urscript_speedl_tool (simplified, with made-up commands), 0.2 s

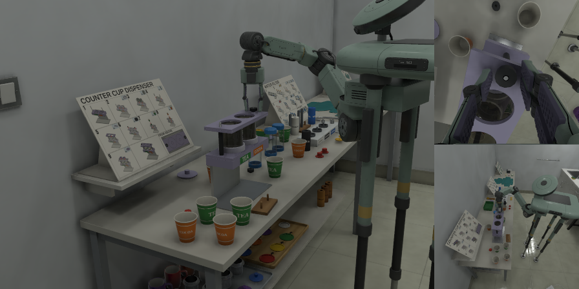R 124 358 1648, 1 100 1, 98 0 -22, 40. Base. Camera 682, -1 29 96, 100 4 0

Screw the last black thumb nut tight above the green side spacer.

speedl(in_tool([0.067, -0.002, -0.062, 0.00, 0.00, -0.04]), a=5)
rq_move(170)
set_base([0.000, 0.000, 0.00])
